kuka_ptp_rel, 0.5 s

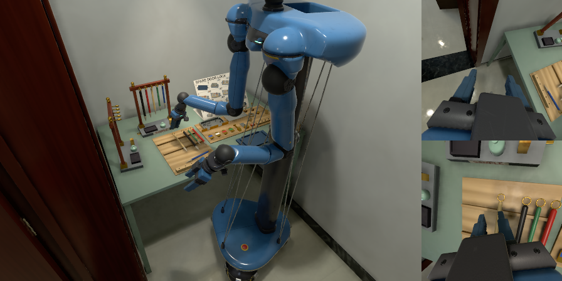R joints 34 -5 103 5 -78 23, 419 -423 916, 32 -12 -94, -81 -55 -20, 26. L joints 16 -21 135 24 -79 -24, 421 222 1063, 62 -23 -75, -23 -97 11, 62. Torso joints 822. Base. Camera 490 962 1851, -17 -77 -61, -97 23 -1

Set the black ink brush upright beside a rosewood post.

R: PTP_REL {A1 3.01, A2 1.37, A3 -2.73, A4 -3.74, A5 -13.39, A6 9.73}
L: GRIP(61.3)
